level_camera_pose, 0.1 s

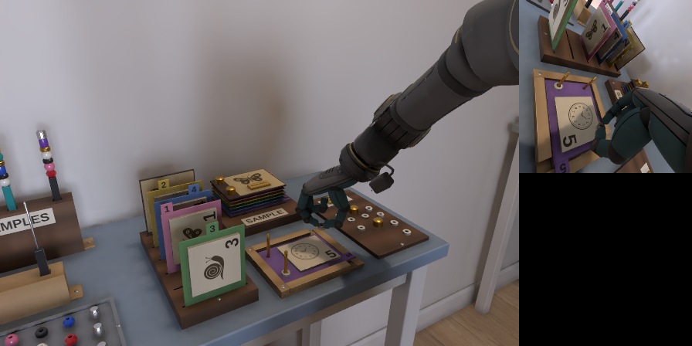R 95 347 565, 1 100 0, -91 1 41, 3, tips 15 27 91, 15 48 92, 6 37 54. Base. Camera 399, -1 40 92, 100 2 0
R524587391501600500409501541003t500500500i500500500m500500500 B500500500

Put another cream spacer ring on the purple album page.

R507585388501600500407501537000t500504499i500496498
